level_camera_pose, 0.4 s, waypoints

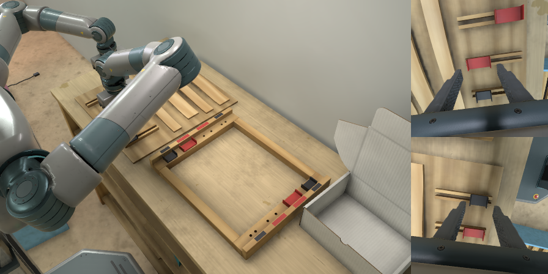R -326 936 982, 1 100 0, -78 1 -63, 56. L -390 935 1190, 0 100 0, -77 0 -63, 71. Base. Camera 1033, -3 72 70, 100 5 0
R419734496501600500422501437056 L403734547500600500423500437071 B500500500

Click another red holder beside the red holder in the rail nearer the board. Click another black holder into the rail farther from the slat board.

R419748496501600500422500437056 L403748547
